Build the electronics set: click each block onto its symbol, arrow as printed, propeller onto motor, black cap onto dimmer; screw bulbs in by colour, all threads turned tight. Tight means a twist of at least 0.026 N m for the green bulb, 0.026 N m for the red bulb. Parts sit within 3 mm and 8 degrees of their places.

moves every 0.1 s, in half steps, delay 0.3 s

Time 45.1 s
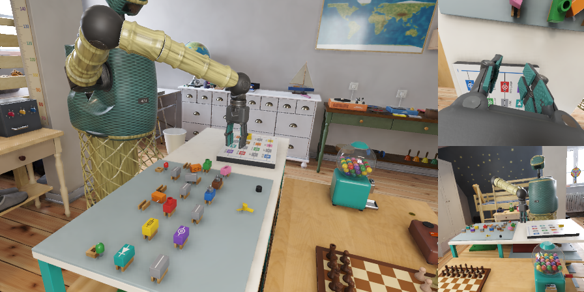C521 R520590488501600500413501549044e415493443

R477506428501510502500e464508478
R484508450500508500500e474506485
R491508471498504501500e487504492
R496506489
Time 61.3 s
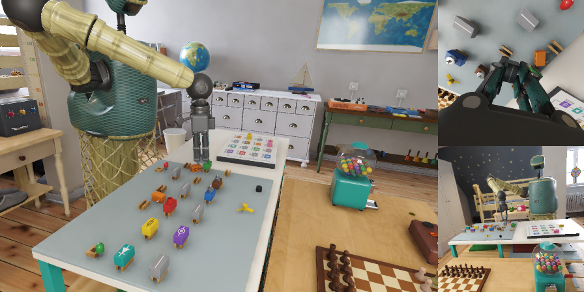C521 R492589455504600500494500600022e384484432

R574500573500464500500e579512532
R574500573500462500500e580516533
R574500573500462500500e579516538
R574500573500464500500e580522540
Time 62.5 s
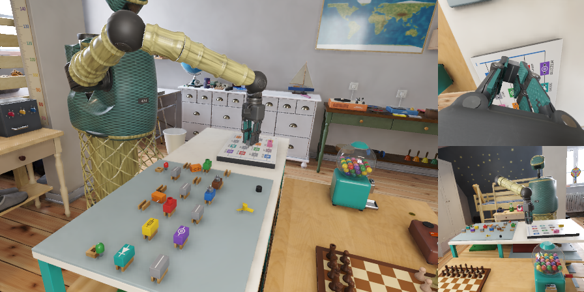C521 R538589500500600502424499565022e432494456

R564512562499466498500e557532560
R552522553499470498500e545534551
R534524533499478498500
R516522516499486498500
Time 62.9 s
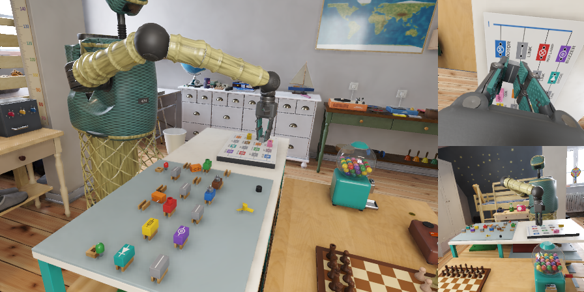C521 R556590517499600501408499539022e450503473

hold
R500502500500498500500
hold
hold
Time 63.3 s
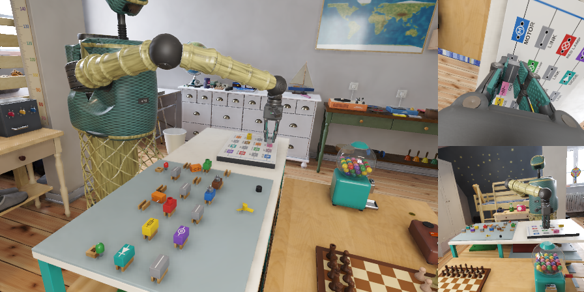C521 R562595523500600500403500525022e455507478

hold
R497500499
hold
hold
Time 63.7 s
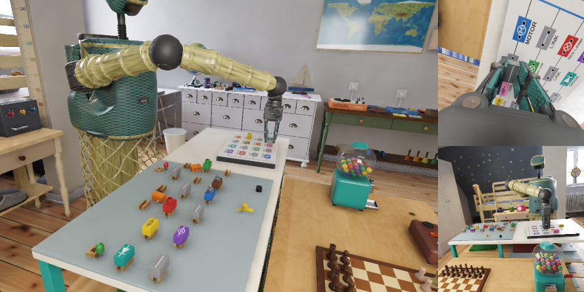C521 R562595523500600500403500524022e455507478

R500498500
hold
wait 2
R502508499502502499500
R502518499
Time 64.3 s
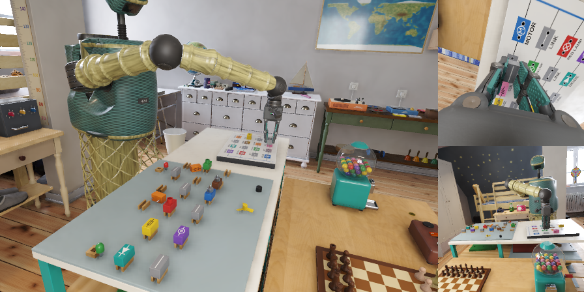C521 R562595523500600500403500525022e455507478

R500524500502500499500
R500524500
R500524500
R501524502
R501530502e504520499
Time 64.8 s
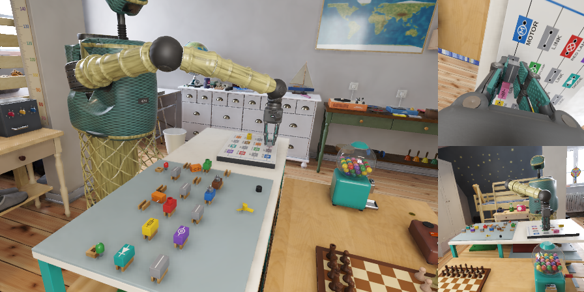C521 R562598523500600501403500525022e455509478

R500538500e506526498
R500538500e503524497
R500546500
R500548500
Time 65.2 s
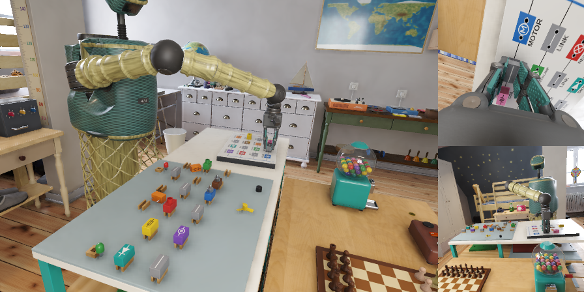C521 R562603523500600501403499525022e456512478

R500546500
R500530500
R500514500
R501510502
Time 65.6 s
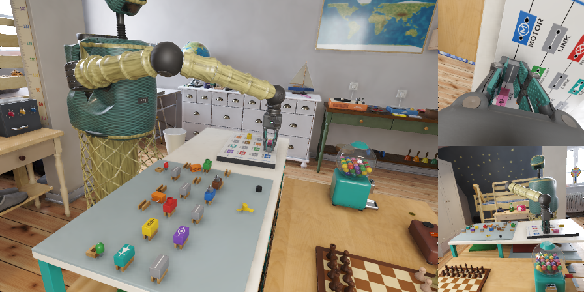C521 R562604523500600502403500525022e456513478

hold
R500510500
hold
R499508498
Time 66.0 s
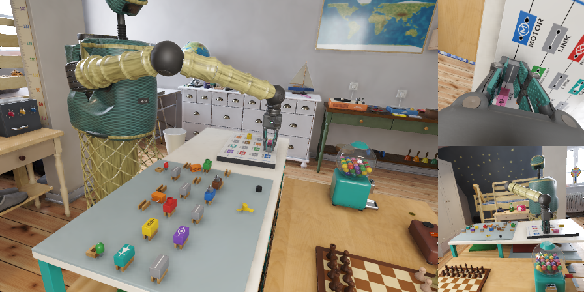C521 R562604523500600502403500525022e456512478

R499502498
R499494498
hold
R499496498
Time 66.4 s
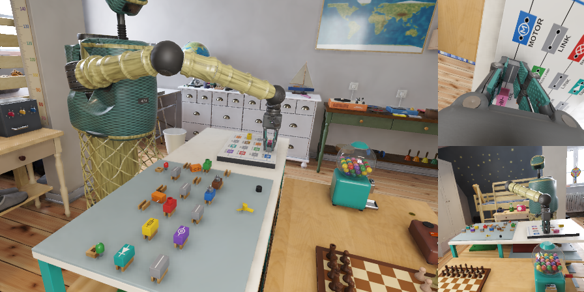C521 R562604523500600501403500525022e456512478

hold
hold
R499496498500500500516
hold
hold
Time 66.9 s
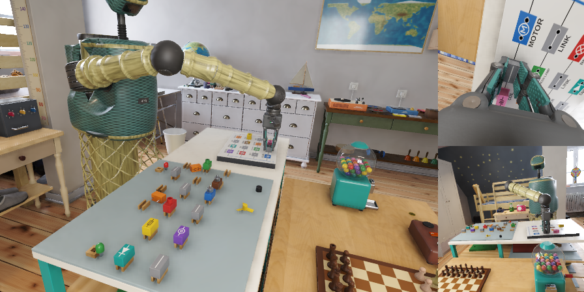C521 R562604523500600502403500525022e456512478

hold
R501500504
hold
hold
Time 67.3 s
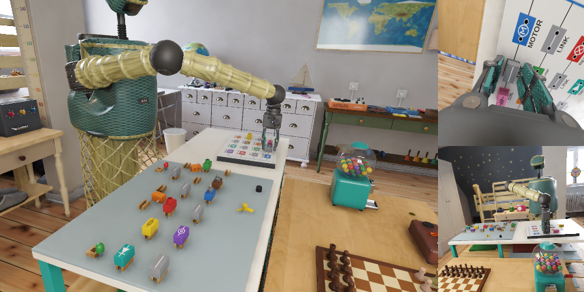C521 R562603523500600502403500525038e455511477

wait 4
R499500498
hold
hold
hold
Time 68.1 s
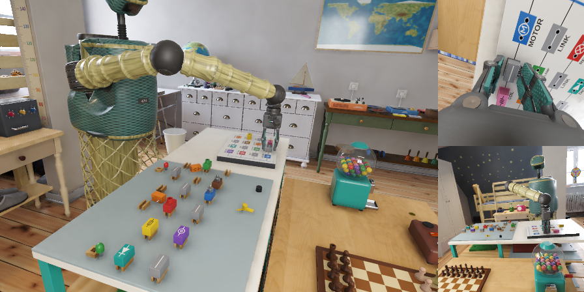C521 R562603523500600502403500525038e456511478

R498484501
R496466495e491486492
R484446476e478474476
R470442453e464466459
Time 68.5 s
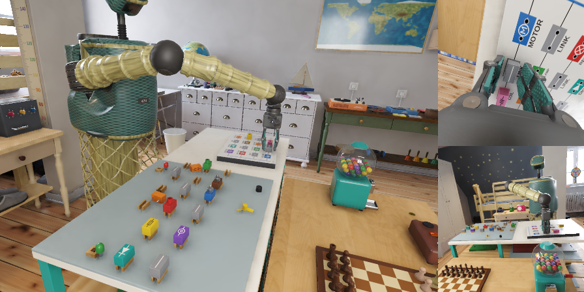C521 R562602523500600502403500525038e455511478

R459456429e451468444
R448478416500502500506e444476436
R444494409e438484431
R443498407501502502500e440490435
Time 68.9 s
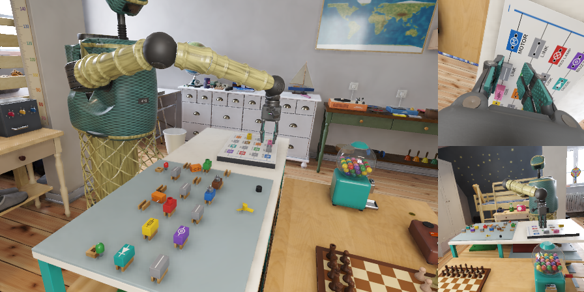C521 R557591513501600501403500525038e448504469

R443498407e438494438
R443500405498502501500e435492441
R443500405498502501500e434494443
R443500407e435498447
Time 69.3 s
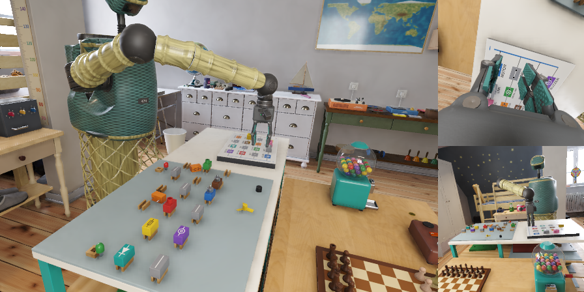C521 R544590494500600502404500527044e434501455

R445500406501502502500e436500451
R445500406e435500453
R443498407498504501500e434500456
R444498409e433500460
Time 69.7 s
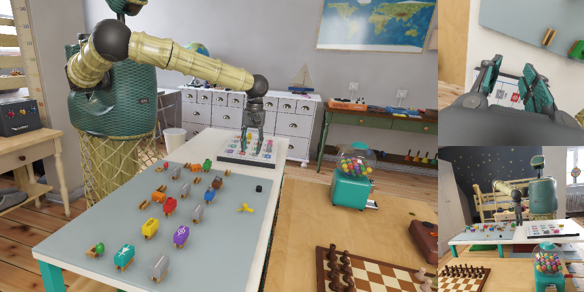C521 R533590475500600501404500527044e423500446

R444500409e436502464
R445500406e437504466
R443500407500502500500e437504467
R444500409e438506471
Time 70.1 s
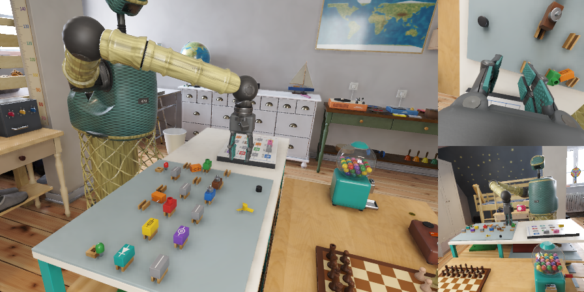C521 R519590453500600500404500529044e404501434

R444500409498502501500e439508473
R446500410e444510476
R451502419498502501500e450508480
R458506434e462508485
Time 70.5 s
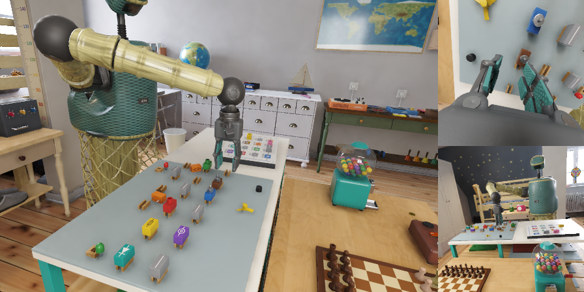C521 R508591435501600501405501530044e393502429

R473508454500502500500e476506491
R486508475e488504495
R493504492e497506497
R497500499
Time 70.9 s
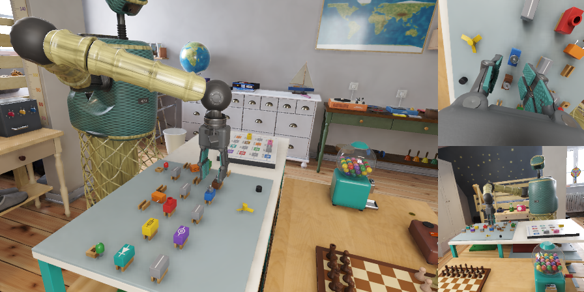C521 R498591418501600500405500532044e382504424

hold
hold
hold
R503500503
